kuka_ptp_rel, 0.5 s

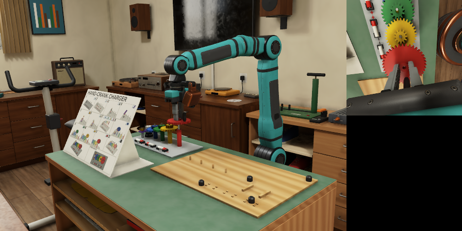R joints 4 0 100 0 80 -103, 652 -38 139, 0 0 -100, -99 -16 0, 21. Camera 1467 1043 446, -58 -79 -22, -80 60 -4

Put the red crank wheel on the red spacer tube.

PTP_REL {A1 -0.03, A2 0.11, A3 0.67, A4 0.00, A5 -0.78, A6 0.03}
GRIP(0.0)
